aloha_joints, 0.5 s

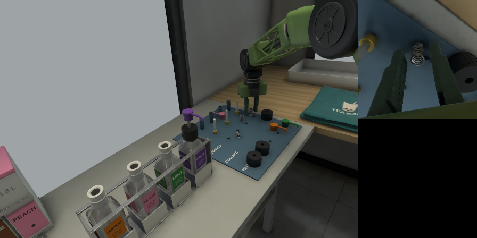R joints 20 62 55 0 63 4, 1062 -360 17, 0 0 -100, -41 -91 0, 30. Torso joints 543. Base. Camera 423 266 500, 80 -34 -49, -45 -89 -13
[0.346, 1.089, 0.953, 0.003, 1.099, 0.075, 0.29, 0.543, 0.000, 0.000, 0.000]

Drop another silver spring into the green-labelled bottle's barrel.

[0.346, 1.089, 0.952, 0.003, 1.099, 0.075, 0.11, 0.543, 0.000, 0.000, 0.000]
